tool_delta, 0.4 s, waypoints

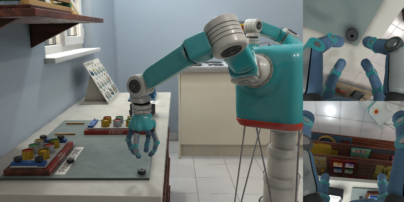R 502 199 1747, 0 100 0, -66 0 -75, 126, tips 0 -73 123, 72 0 123, 0 72 123, -72 0 123. L -36 372 1034, -1 100 0, 39 0 92, 40, tips 0 27 123, 27 0 123, 0 -27 123, -26 0 123. Base. Camera 457, 0 20 98, 100 2 0

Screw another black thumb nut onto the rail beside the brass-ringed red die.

R500500500 L504500563500500500499t500500500i500500500m500500500r500500500 B500500500
